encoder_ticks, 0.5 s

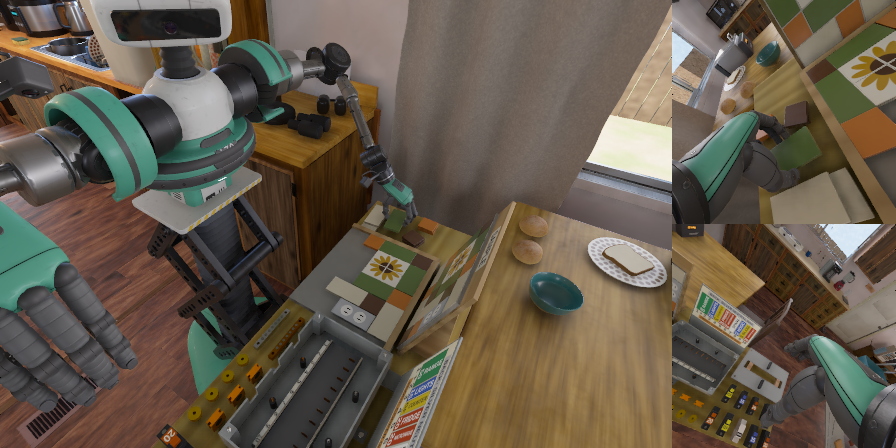R joints -5 94 48 103 93 -91 16, 408 -434 1291, 0 -1 -100, 100 0 0, 96, tips 15 -12 123, 21 106 124, 4 106 125, -13 107 122, -28 104 102. L joints 74 87 -110 116 26 -36 73, 403 377 837, 0 1 -100, -99 -10 0, 47, tips 15 -16 124, 24 -77 125, 6 -77 125, -10 -41 62, -21 -40 56. Torso joints 322. Base. Camera 680 -458 1556, -39 64 -66, 85 53 2
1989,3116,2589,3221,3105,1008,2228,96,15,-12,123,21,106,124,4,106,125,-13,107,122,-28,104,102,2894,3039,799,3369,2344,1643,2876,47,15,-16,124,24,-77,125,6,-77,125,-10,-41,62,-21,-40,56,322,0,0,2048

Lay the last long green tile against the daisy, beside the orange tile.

1988,3114,2589,3223,3103,1008,2228,96,15,-12,123,21,106,124,4,106,125,-13,107,122,-28,104,102,2940,2939,740,3507,2259,1466,3007,32,16,-28,122,23,-70,124,6,-71,124,-10,-41,58,-21,-41,52,323,0,0,2048
